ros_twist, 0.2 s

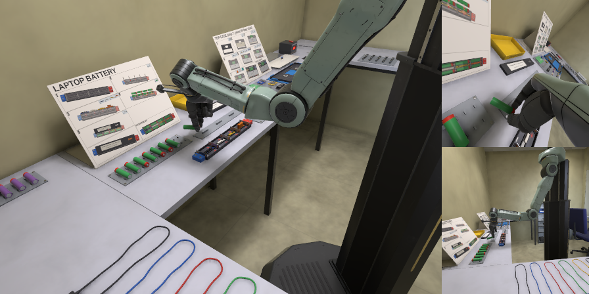R 447 -416 820, -1 7 -100, -45 -89 -6, 3, tips 19 40 148, 21 72 150, 8 53 78, -14 50 69. Base. Camera 509 555 1334, -13 -84 -54, -99 16 -2

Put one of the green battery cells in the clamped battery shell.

twist: {linear: {x: -0.156, y: -0.075, z: 0.000}, angular: {x: 0.18, y: 0.04, z: 1.09}}
gripper: {position: 0.000}
thumb: {thumb_x: 0.000, thumb_y: 0.000, thumb_z: 0.000}
index: {index_x: 0.000, index_y: 0.000, index_z: 0.000}
middle: {middle_x: 0.000, middle_y: 0.004, middle_z: -0.008}
ring: {ring_x: 0.000, ring_y: 0.000, ring_z: 0.000}
cmd_vel: {linear: {x: 0.000, y: 0.000}, angular: {z: 0.00}}
